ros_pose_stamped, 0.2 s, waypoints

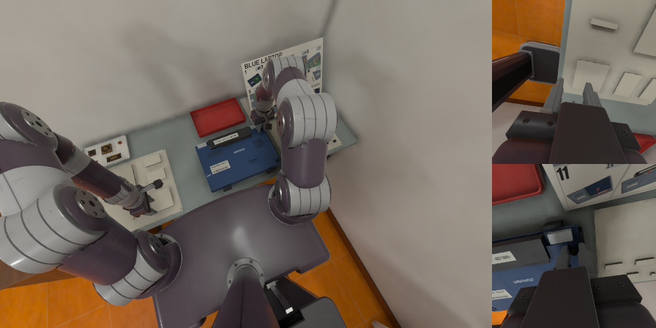R 465 -306 66, 0 0 -100, -1 -100 0, 19. L 284 250 102, 0 0 -100, 100 0 -1, 40. Base. Camera -2 -24 859, 37 -16 -91, -40 -92 0
right_pose: {position: {x: 0.4647, y: -0.3064, z: 0.0663}, orientation: {x: 1.000, y: -0.005, z: -0.001, w: 0.001}}
right_gripper: {position: 0.0194}
left_pose: {position: {x: 0.2841, y: 0.2497, z: 0.1019}, orientation: {x: -0.708, y: -0.706, z: 0.001, w: 0.002}}
left_gripper: {position: 0.0400}
base: {forward: 0.0000, left: 0.0000, turn_left: 0.000}

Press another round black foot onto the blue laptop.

right_pose: {position: {x: 0.4642, y: -0.3070, z: 0.0693}, orientation: {x: 1.000, y: -0.005, z: -0.001, w: 0.001}}
right_gripper: {position: 0.0274}
left_pose: {position: {x: 0.2840, y: 0.2497, z: 0.1020}, orientation: {x: -0.708, y: -0.706, z: 0.001, w: 0.002}}
base: {forward: 0.0001, left: -0.0001, turn_left: 0.000}
